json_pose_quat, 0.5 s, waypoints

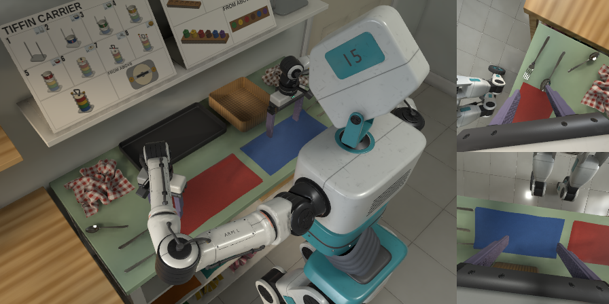R 420 -135 912, 0 0 -100, 0 100 0, 128. L 374 411 923, 0 0 -100, 84 54 0, 68. Base. Camera -267 718 1942, 51 -44 -74, -65 -76 0
{"right": {"position": [0.420, -0.135, 0.912], "rotation": [0.000, 0.000, 1.000, 0.000], "gripper": 0.128}, "left": {"position": [0.374, 0.411, 0.923], "rotation": [0.002, 0.479, 0.878, 0.000], "gripper": 0.068}, "base": [0.000, 0.000, 0.000]}

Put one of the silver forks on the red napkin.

{"left": {"position": [0.358, 0.471, 0.885], "rotation": [0.001, 0.657, 0.754, -0.001], "gripper": 0.045}}
